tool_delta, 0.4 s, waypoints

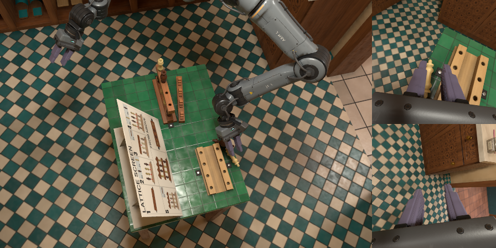R -411 1182 748, -52 67 -53, -67 -71 -23, 38. L 302 1265 420, 35 69 -63, -85 -4 -53, 28. Base. Camera 2156, 8 92 38, 100 -8 0

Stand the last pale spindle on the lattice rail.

R499500500 L457495551505499503500 B500500500
